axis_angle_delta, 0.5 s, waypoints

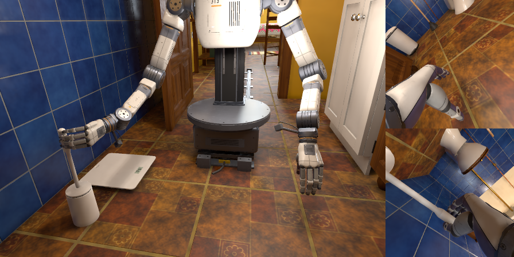R 648 -505 345, 49 -87 2, 87 49 -4, 17, tips 15 31 124, 20 62 125, 4 63 125, -13 63 122, -28 60 109. L 492 311 162, 0 0 -100, -100 0 0, 96, tips 15 12 123, 21 -106 124, 4 -106 125, -13 -107 122, -28 -104 102. Base. Camera 1279 113 702, -89 -22 -40, -22 97 -5

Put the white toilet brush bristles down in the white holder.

right position: 0.5 0.2 0.1; rotation: -0.31 0.95 -0.01 1.9; gripper: 0.2; thumb: 0.2 2.1 -0.7; index: 0.0 -1.5 -0.5; middle: 0.0 -0.4 -0.1; ring: 0.1 -0.3 -0.1; little: 0.0 0.0 0.0
left position: 0.0 0.0 0.0
base: 0.0 0.0 0.0
